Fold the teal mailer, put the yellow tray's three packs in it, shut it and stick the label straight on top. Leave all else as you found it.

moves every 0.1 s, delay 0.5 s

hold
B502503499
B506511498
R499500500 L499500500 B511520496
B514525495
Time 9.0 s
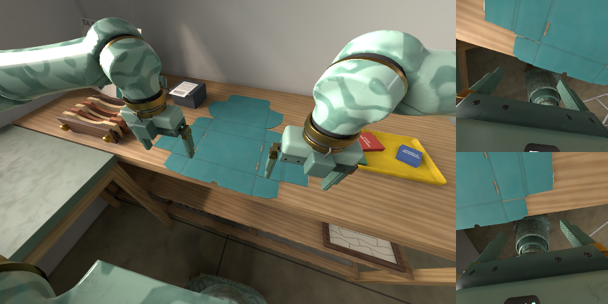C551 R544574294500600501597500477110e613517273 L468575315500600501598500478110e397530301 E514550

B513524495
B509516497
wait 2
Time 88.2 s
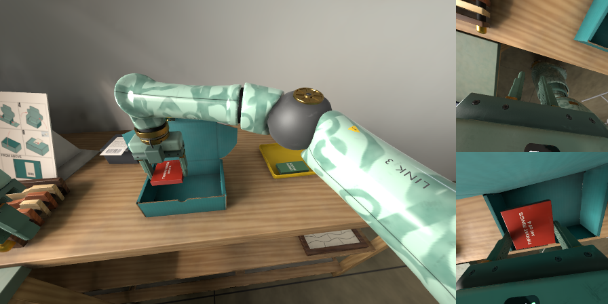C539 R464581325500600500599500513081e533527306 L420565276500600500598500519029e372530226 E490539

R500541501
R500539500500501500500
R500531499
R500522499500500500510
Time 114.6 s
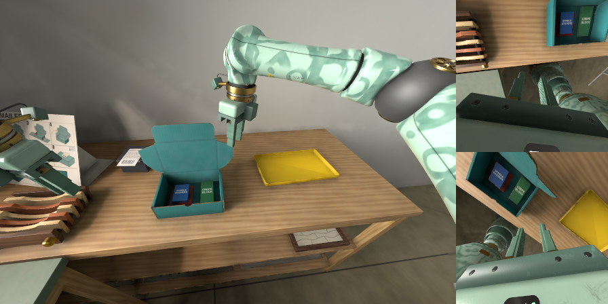C539 R512565344491600500542504591030e581523314 L419569305518598513594487470029e373537239 E490539

R493505527501492501500 L503504545513531491500
L503505547512528492500
L503505545510524493500
L503505541508518495500
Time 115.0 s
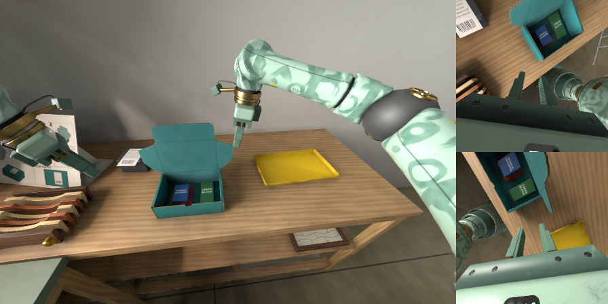C539 R513570354484599496499504600030e577532316 L420570322539591517568484428029e377543249 E490539

L502504532506512496500
L501502516503506498500
hold
hold
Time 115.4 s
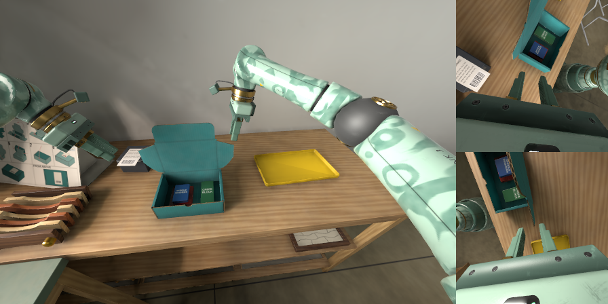C539 R511572363483598495488503599030e570534317 L421573340556582510529492405029e390547268 E490539

hold
hold
R499515500501500501496 L508512501501499501497
R498529499502501501492 L516524501502498501493
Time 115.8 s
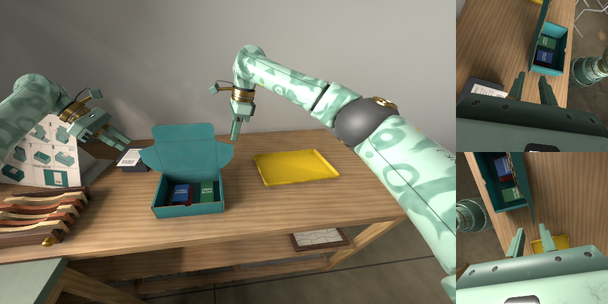C539 R511572363483598495488503599030e570534317 L421575351562579505513496401029e400545278 E490539

R498534499 L518527502
R497527499 L516521502
R497516499 L511512500
L504504499
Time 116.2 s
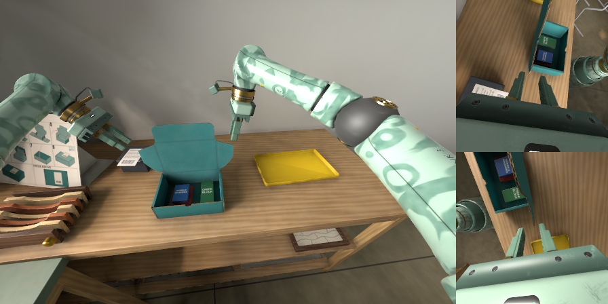C539 R510573363483598495489503599028e571535317 L421575351561579506514497401028e400546277 E490539

hold
R500499499500500500478 L500499499500500500478
hold
hold
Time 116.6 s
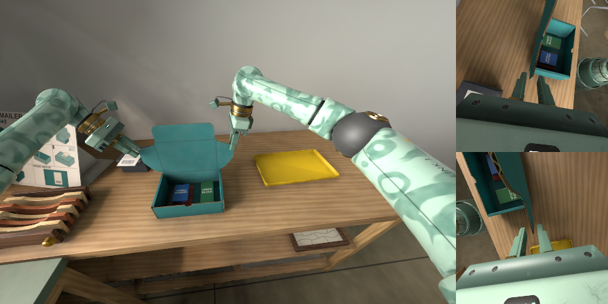C539 R509586363483598497489501599022e572542317 L428585352560579508515499401022e399553276 E490539

hold
hold
hold
R501499497500506500500 L500499498500494500500
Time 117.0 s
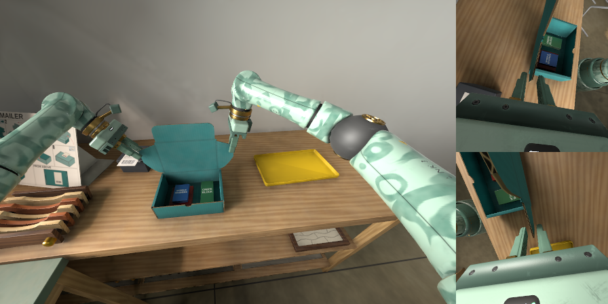C539 R509586363483598497489501599002e572542317 L429586352560579508515499401002e399553276 E490539

R501499494500514500500 L501499495500488500500
R500499490500521500500 L502500491500481500500e472507472
R499499488499526500500 L503500488500475500500
R498499487499529500500 L505500487500471500500
R496499487499530500500 L507500487500470500500
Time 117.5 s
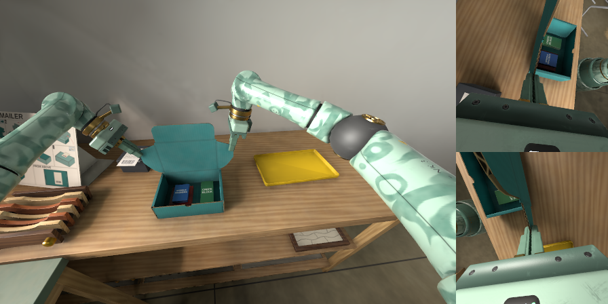C539 R509586362483598497493501600002e572542317 L429586352560579510518499402002e398554275 E490539

R495499488499531499500 L508500488499469500500
R494499489499531499500 L510500489499470500500
R492500489499531499500 L511501490500470500500
R492500489501531500500 L512502490501470500500
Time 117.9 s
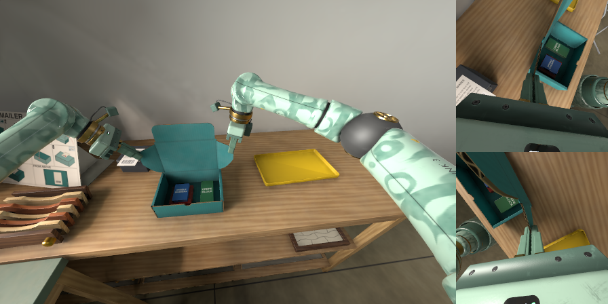C539 R509586358483598504528501596002e578540317 L430585348553579530550500413002e386556262 E490539

R491502488503531500500 L512503490503470500500
R491503488505530501500 L512505490505472500500
R490504488506528502500 L512507490507472500500
R490506487508528503500 L513508490509472499500
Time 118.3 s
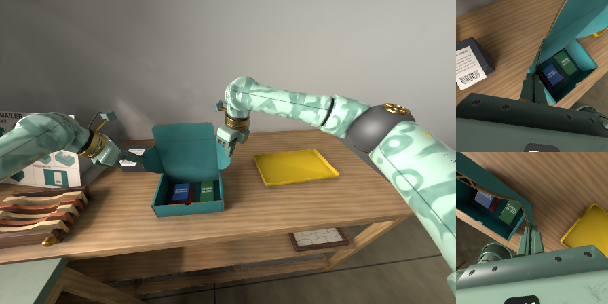C539 R506586353486598512567500575002e578535316 L434585344534579551583500444002e381555253 E490539

R491508486511527505500 L512511490512474498500
R493510486514524506500 L511513490515477498500
R495512487516518506500 L508514490518482498500
R498513487518512506500 L505516489519488498500
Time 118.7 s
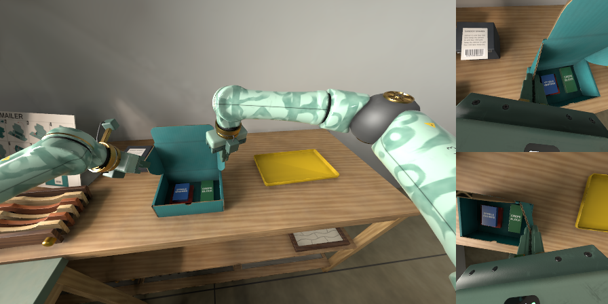C539 R501587348492596525592498539002e575530316 L440586340509573568599503484002e381556254 E490539

R500515487519506504500 L501517489519493500500
R501515488519503503500 L499517489518496501500
R502515490519501503500 L498517491518498502500
R502515492519501502500e483518502 L498517492518499503500e502515487
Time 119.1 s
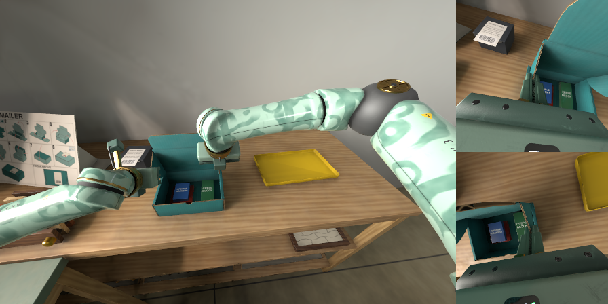C539 R498591342495588547600502507002e570526316 L445590335487555583599499516003e387567258 E490539

R503515494518500501500e486526503 L497516494516500504500e502511490
R503513495515498499500e493530502 L496514495513501504500e500507492
R504508497509495496500e503525502 L495509497507504506500
R505503499504493494500e511517501 L493504499502506508500
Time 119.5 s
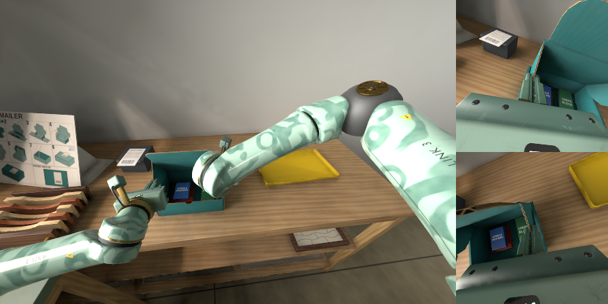C539 R498597337493571570600506504002e564528316 L446597330483529594598494520003e389577251 E490539

R504500500501495495500e509509500 L494501500500504506500
hold
hold
hold
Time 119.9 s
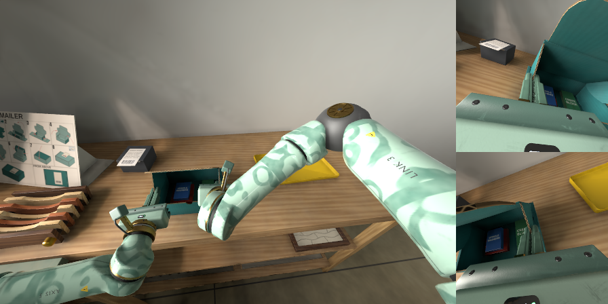C539 R499602335491555583600503509002e561538317 L446602328486509599599497514003e388580248 E490539

R501499500500501500511e503505500 L498501501
R500498498e504510500 L500501501
R501492488e505515500
R503485478e502511500
R503483474e496502500
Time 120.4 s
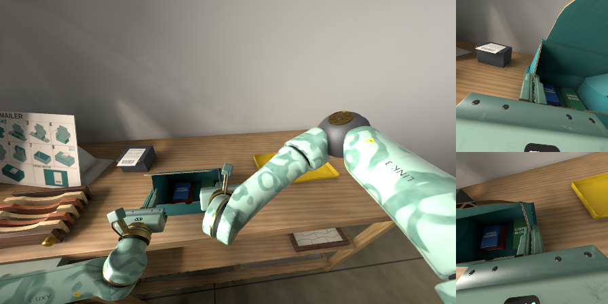C539 R499602335489555583599499514002e563540317 L446602327490508599600502509002e386577247 E490539

R502484475e497513499
R509486483498495497500e522535496
R527490496492485490503e558524493
R535489507489476485512e574493490 L500500501
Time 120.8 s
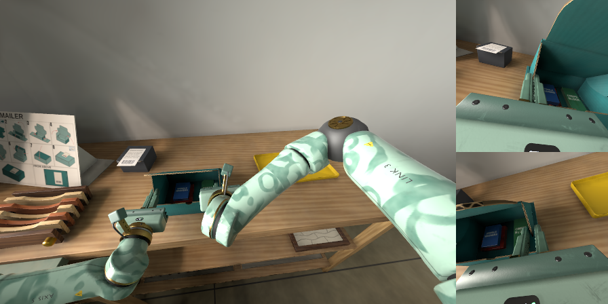C539 R499600332490555583599499513013e564545317 L446602327489508599599502511002e387578247 E490539

R523482511488472483500e562473489
R506476512487471482511
R498472513486471482500
R496470514486470482512
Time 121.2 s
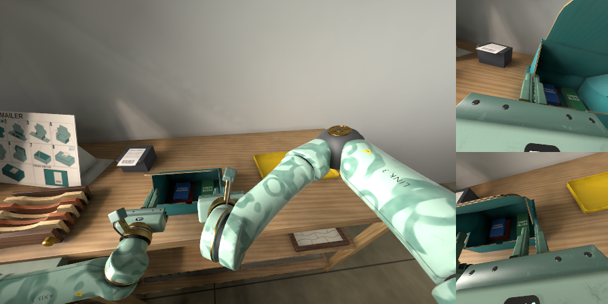C539 R503594323487558581598496519014e575553316 L446602328490508599599502510002e387578248 E490539

R496470514486471482500
R494471513486471482510
R491471512487471483500
R483476509488473484504
